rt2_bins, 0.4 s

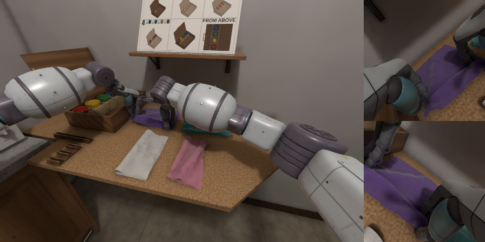R 856 189 921, 0 -1 -100, 100 4 0, 29, tips 21 33 154, 30 84 155, 6 81 154. L 866 376 965, 0 0 -100, -96 27 0, 0, tips 22 -51 154, 29 -68 155, 5 -63 155. Base. Head 10 32. Camera 247 15 1327, 84 14 -52, 17 -99 0

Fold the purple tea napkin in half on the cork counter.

0 128 128 128 128 128 128 227 128 132 128 128 125 128 128 123 128 128 128 128 128 128 128 255 128 128 128 128 128 128 128 128 128 128 128 128 128 128
